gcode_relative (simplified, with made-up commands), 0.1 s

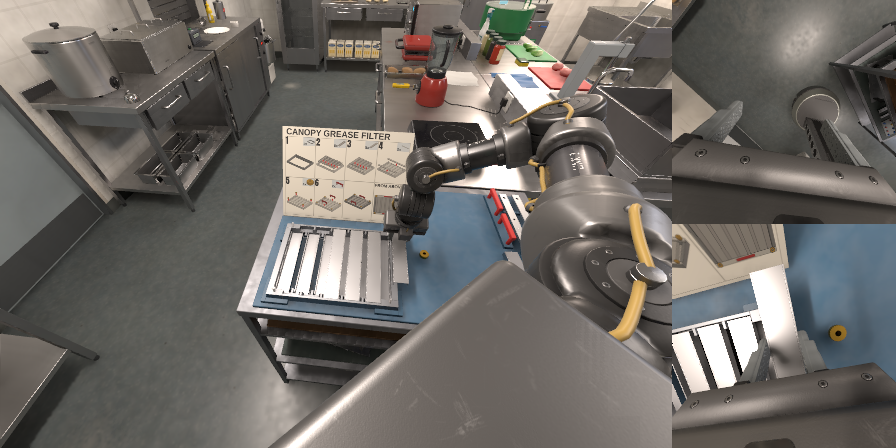R 419 -489 84, 21 -19 -96, -66 -75 0, 39. L 418 475 326, 0 0 -100, 0 -100 0, 110. Base. Head -35 48. Camera 115 -46 700, 55 -38 -74, -57 -82 0

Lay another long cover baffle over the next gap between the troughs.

T1 G91 G1 X11.4 Y20.6 Z0.3 A0.0 B0.0 C0.0 S0.5
